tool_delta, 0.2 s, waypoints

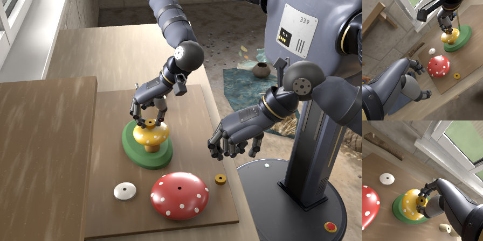R -90 654 782, 0 100 -1, -100 0 3, 22, tips 14 28 124, 24 65 125, 6 65 125, -10 43 56, -22 42 51. L 112 578 587, 0 100 0, 100 0 -1, 54, tips 15 -12 124, 23 -81 125, 6 -81 126, -10 -40 66, -21 -39 59. Base. Camera 793, -1 64 77, 100 1 0

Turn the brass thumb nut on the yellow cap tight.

R500501499500499542486t503512497i499495499m500495498r500500500l501499500 L501499500500500500501t499501500i500500500m499499500r500500499l500500499 B500500500
